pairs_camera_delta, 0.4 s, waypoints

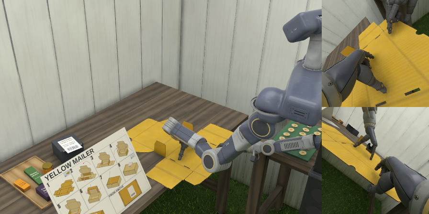R 310 237 1793, -51 58 64, -73 -69 4, 36, tips 15 11 124, 15 81 125, 6 44 74, -10 40 66, -21 39 59. L 131 227 1798, 0 86 51, -63 39 -67, 74, tips 16 14 122, 15 -105 124, 6 -44 74, -10 -40 66, -21 -39 60. Base. Camera 1904, 0 -87 -50

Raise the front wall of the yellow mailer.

R: position x=-10 y=-31 z=-10 rotation rx=-2.3 ry=+0.6 rz=-5.0 grip=-1 thumb thumb_x=+0 thumb_y=+0 thumb_z=+0 middle middle_x=+0 middle_y=+0 middle_z=+1 ring ring_x=+0 ring_y=+0 ring_z=+1 little little_x=+0 little_y=+0 little_z=+0 | L: position x=+0 y=+15 z=+5 rotation rx=-0.7 ry=-0.5 rz=-0.3 grip=-15 thumb thumb_x=-3 thumb_y=-8 thumb_z=+2 index index_x=-1 index_y=+10 index_z=+2 middle middle_x=+0 middle_y=+0 middle_z=-1 ring ring_x=+0 ring_y=+0 ring_z=+0 little little_x=+0 little_y=+0 little_z=+0 | base forward=+0 left=+0 turn_left=+0.0
